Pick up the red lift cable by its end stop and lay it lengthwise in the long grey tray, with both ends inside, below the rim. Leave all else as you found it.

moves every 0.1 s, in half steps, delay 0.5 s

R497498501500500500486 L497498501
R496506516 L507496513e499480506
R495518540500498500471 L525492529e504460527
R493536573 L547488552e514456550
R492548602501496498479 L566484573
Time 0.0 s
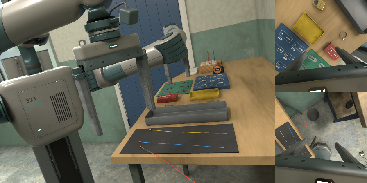C515 R486543356500600500418500443128e401491361 L545571532500600500418500443128e529517451

R491560624500494500500 L579484587
R491566633501494498479 L587484593
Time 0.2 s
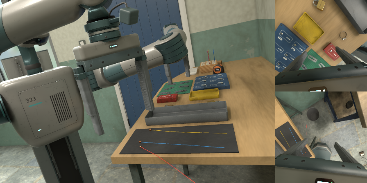C515 R486543356500600500418500443114e402491361 L545571533500600500418500443128e529517451

R491568638500494500500 L589482594
R488568638501494498483 L589482597
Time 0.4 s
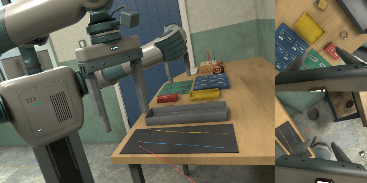C515 R486545360500600500418500443092e401491360 L547570535500600500418500443128e529513454

R488570638e534512522 L588482596
R489574637502494501495e540516528 L589482597
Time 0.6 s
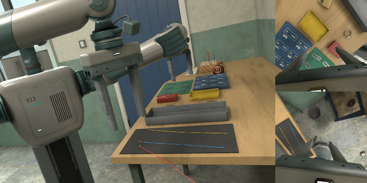C515 R485550369500600500419500442071e401491360 L553569542499600500418499443128e532511461

R490580630e546520533 L588482596
R490586623502494501500e550528533 L588482596
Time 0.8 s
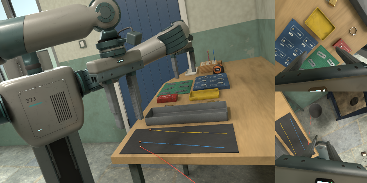C515 R485555379500600499420500441049e401492360 L560568549499600500418499443128e535510469

R492584606e545530530 L579484587
R491574586 L568484572
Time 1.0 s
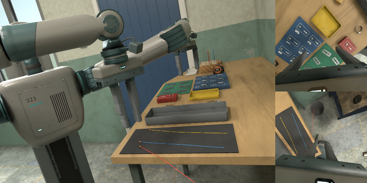C515 R484560390501600499420500439032e403492361 L567567556499600500418499443128e537510478

R493552560 L547488552
R494530533
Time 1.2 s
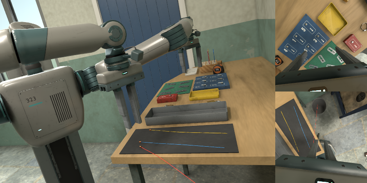C515 R484566400500600499421500438026e406493364 L574566563499600500418499443128e539509487

hold
hold
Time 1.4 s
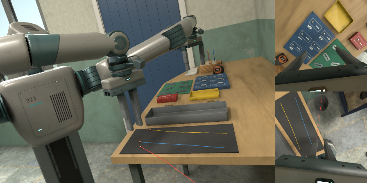C515 R483573409500600499422499437026e410495366 L580565570498600500418499443128e539509497

L499496502
hold
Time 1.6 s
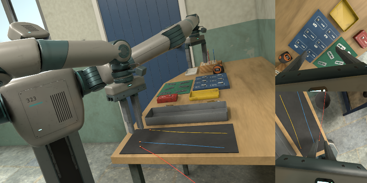C515 R483578414500600499422500437026e412497368 L585564575499600500418499443128e539509505

hold
hold
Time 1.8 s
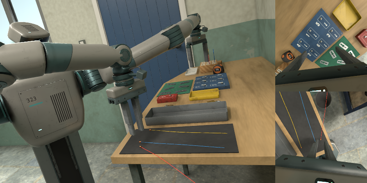C515 R483580416500600499422500437026e413497368 L586564576499600500418499443128e539509507

R497498501 L497496501
R496496500 L495494502
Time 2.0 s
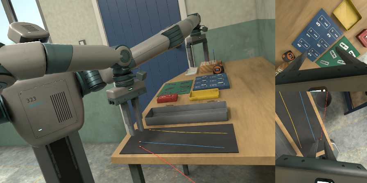C515 R483580416500600500422500437026e413498368 L586563576500600500418500443128e539509507

hold
hold
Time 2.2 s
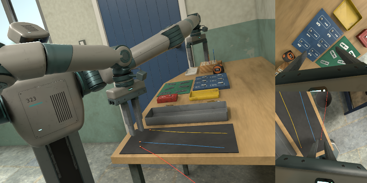C515 R483580416500600500422500437026e413498368 L587563577500600500418500443128e539509507

hold
R497498501
hold
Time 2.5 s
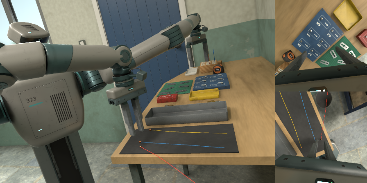C515 R483580416500600500422500437026e413498368 L587563577500600500418500443128e539509507

hold
R497520501
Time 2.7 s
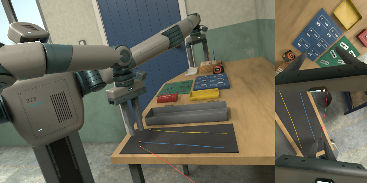C515 R482580416500600500422500437026e413497368 L586563577500600500418500443128e539509507

R499542502
R499564502
R500572500
R497566501
R497554501
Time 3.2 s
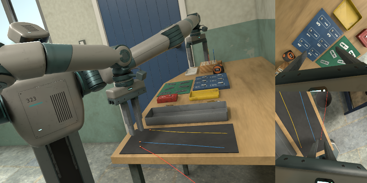C515 R482580416500600500422500437026e413498368 L586563577500600500418500443128e539509507

R496536500
hold
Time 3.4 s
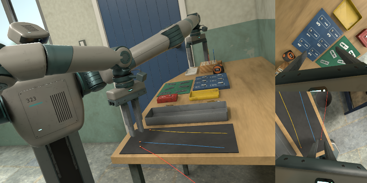C515 R483583416500600500422500437026e414500368 L586563577500600500418500443128e539509507

hold
R497500501500500500493
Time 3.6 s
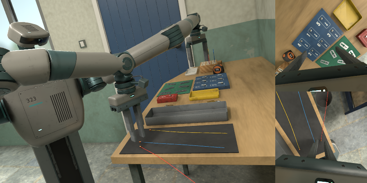C515 R483589416500600500422500437026e415503367 L586563577500600500418500443128e539509507

hold
hold
